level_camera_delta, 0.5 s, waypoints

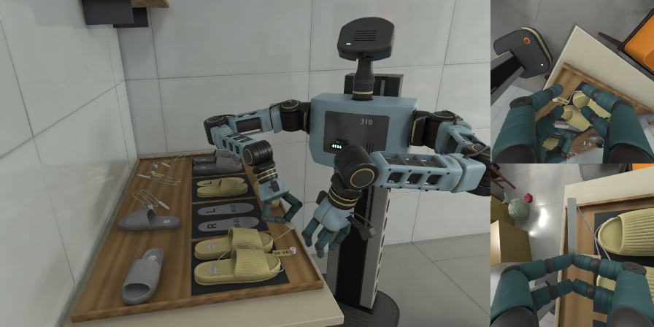R 103 501 792, 35 83 -44, -94 28 -21, 0, tips 19 -8 109, 19 9 109, -19 6 108, -19 -6 108. L 162 451 630, -19 95 24, -78 0 -62, 25, tips 19 21 131, 19 -21 131, -19 -20 131, -19 21 131. Base. Camera 599, -1 37 93, 100 3 0

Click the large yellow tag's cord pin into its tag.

R463519483459453516499t500502498i500495497m500498499r500502499 L459481570530500524501t500500501i500500500m500500500r500500500 B500500500
